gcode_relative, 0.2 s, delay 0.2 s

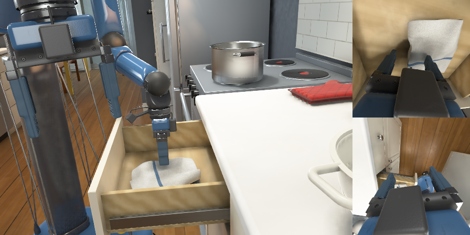R 697 -282 1081, 12 -1 -99, -43 -90 -4, 94. L 452 102 782, 10 -10 -99, 71 -69 14, 78. Camera 1048 -461 1206, -64 68 -35, 74 67 -7

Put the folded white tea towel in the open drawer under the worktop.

T2 G91 G1 X0.5 Y-1.4 Z40.8 A0.7 B0.1 C0.0 S86.0
